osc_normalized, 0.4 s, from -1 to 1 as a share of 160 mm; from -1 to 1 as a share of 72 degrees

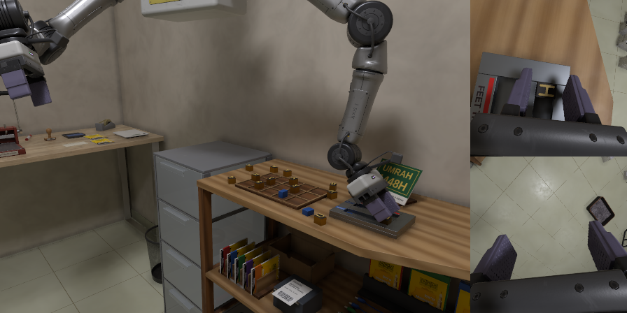R 517 -33 1203, 0 35 -94, 72 65 24, 94. L 40 632 911, 15 70 -70, 98 -21 0, 42. Camera 889 738 1260, -81 -53 -26, -55 84 0

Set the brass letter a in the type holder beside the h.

[0.000, 0.000, 0.000, 0.000, 0.000, 0.000, -1.00, -0.127, -0.177, 0.166, 0.000, 0.000, -0.018, 0.11]
